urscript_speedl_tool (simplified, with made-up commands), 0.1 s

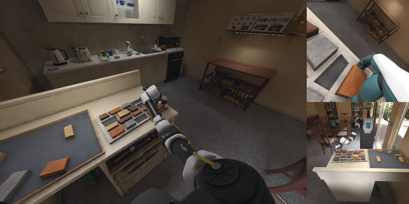R 65 550 659, 0 100 0, 65 0 76, 81, tips 14 -1 125, 23 97 125, 6 94 125, -10 43 56, -22 42 51. Base. Head -38 36. Camera 1463, 1 61 79, 100 -2 0

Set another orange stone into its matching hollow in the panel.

speedl(in_tool([0.002, -0.003, -0.013, 0.00, 0.00, 0.00]), a=5)
rq_move(34)
set_thumb([0.000, 0.000, 0.000])
set_index([0.000, 0.000, 0.000])
set_middle([0.000, 0.000, 0.000])
set_ring([0.000, 0.000, 0.000])
set_little([0.000, 0.000, 0.000])
set_base([0.000, 0.000, 0.00])
set_head([0.00, 0.00])
